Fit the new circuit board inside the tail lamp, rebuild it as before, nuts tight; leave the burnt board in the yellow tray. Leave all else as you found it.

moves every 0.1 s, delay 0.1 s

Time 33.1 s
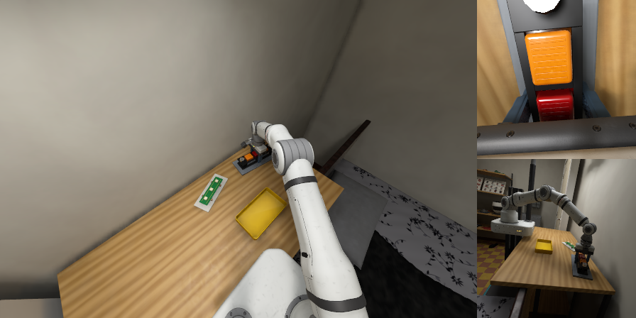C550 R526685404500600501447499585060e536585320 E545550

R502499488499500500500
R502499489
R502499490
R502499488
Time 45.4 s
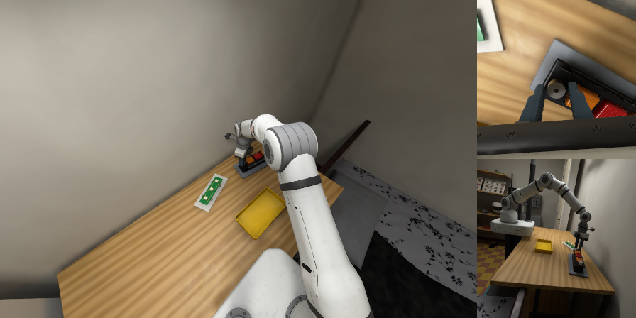C550 R506671386500600500532500595033e526564309 E545550

R500500500500444501500
R500500501499444501500
R500499501499444500500
R500499501500444500500
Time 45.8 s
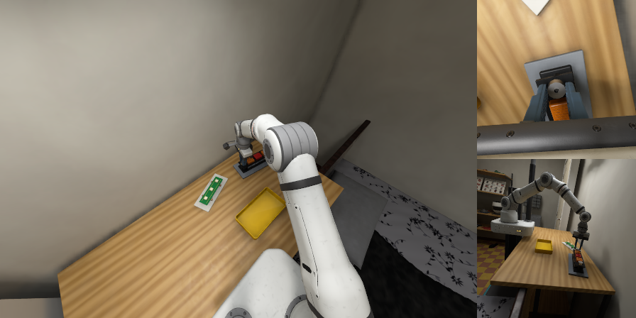C550 R505671386500600500451500587025e526564309 E545550

R500499501500444501500
R500500501500444501500
R500500501500445501500
R500500501500445500500
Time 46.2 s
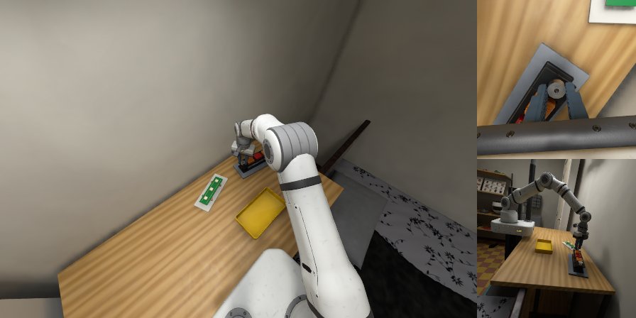C550 R505671386500600499403500522025e526564309 E545550

R500500501500444500500
R500500501500444501500
R500500501500444501500
R500500501500444501500
